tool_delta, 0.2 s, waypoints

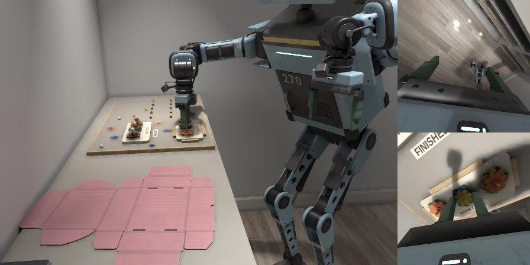R -62 439 1374, 1 100 0, 20 0 98, 40. L 324 277 866, 0 100 0, -55 0 83, 110. Base. Camera 491, -1 33 94, 100 2 0

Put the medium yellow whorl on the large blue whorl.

R501500499500500500509 L500500500 B500500500
